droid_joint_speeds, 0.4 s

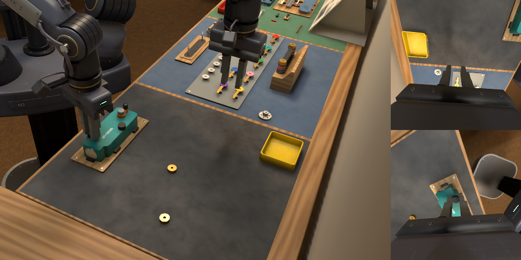R joints -37 47 0 89 -19 57 115, 434 58 55, 0 0 -100, -92 -39 0, 17. L joints 12 19 -2 87 -20 70 -56, 459 375 138, 0 0 -100, -74 -67 0, 23. Torso joints 476. Base. Camera 1118 -32 643, -68 34 -65, 39 92 7

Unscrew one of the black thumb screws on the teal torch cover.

[0.01, 0.00, 0.02, -0.01, -0.01, 0.02, -0.07, 0.91, 0.00, 0.00, 0.00, 0.00, 0.00, 0.00, 0.00, 0.79, 0.000, 0.000, 0.000, 0.000]
